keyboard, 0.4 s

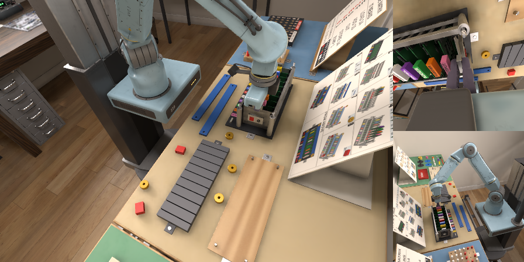R 131 464 480, 0 100 1, -47 1 -88, 7. Base. Camera 567, -9 76 65, 99 11 0

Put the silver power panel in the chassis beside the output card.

> f5 x7
